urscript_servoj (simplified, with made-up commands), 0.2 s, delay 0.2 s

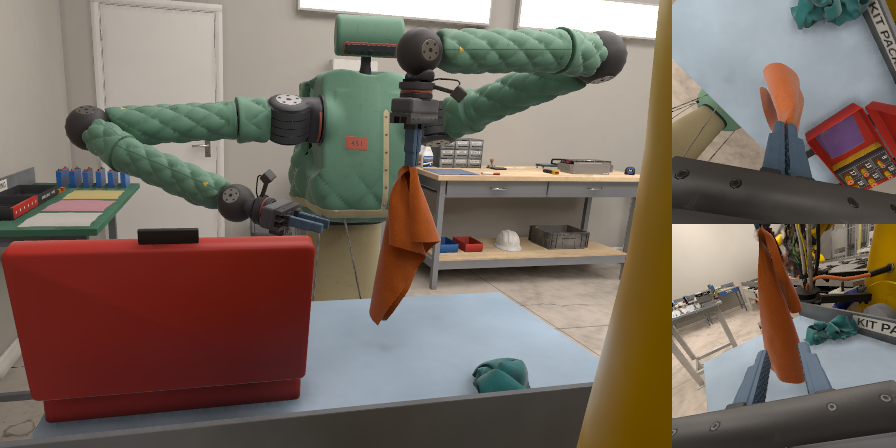R joints 67 84 -91 136 33 8 36, 570 -234 252, 50 85 -15, 86 -51 0, 34. L joints 111 23 -97 107 109 -86 121, 668 -72 407, 0 0 -100, 63 -78 -1, 2. Torso joints 756. Base. Camera 1623 -450 504, -95 23 -22, 22 97 4
right: servoj([1.1642, 1.4747, -1.5966, 2.3786, 0.5758, 0.1460, 0.6219])
right: rq_move(176)
left: servoj([1.9396, 0.4026, -1.6987, 1.8596, 1.8969, -1.4967, 2.1071])
left: rq_move(250)
set_torso([0.756])
set_base([0.000, 0.000, 0.0000])

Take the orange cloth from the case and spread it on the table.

right: servoj([1.3088, 1.4392, -1.7349, 2.3313, 0.3574, 0.1944, 0.8453])
left: servoj([1.9681, 0.4020, -1.6719, 1.8407, 1.9327, -1.5319, 2.0972])
left: rq_move(242)
set_base([0.000, 0.000, 0.0002])
